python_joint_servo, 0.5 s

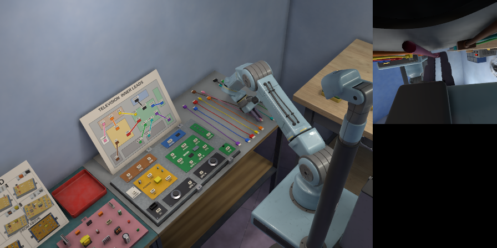R joints 17 65 -6 77 -48 104 -52, 483 -228 21, -78 -6 -62, 8 -100 0, 10. Torso joints 573. Base. Camera -267 877 1343, 53 -46 -71, -71 -70 -7
arm.servo_j([0.297, 1.136, -0.111, 1.347, -0.832, 1.814, -0.902])
arm.gripper.move(0.010)
torso.move(0.573)
base.move(0.000, 0.000, 0.000)

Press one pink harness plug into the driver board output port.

arm.servo_j([0.295, 0.911, -0.094, 1.344, -0.800, 1.870, -0.958])
arm.gripper.move(0.000)
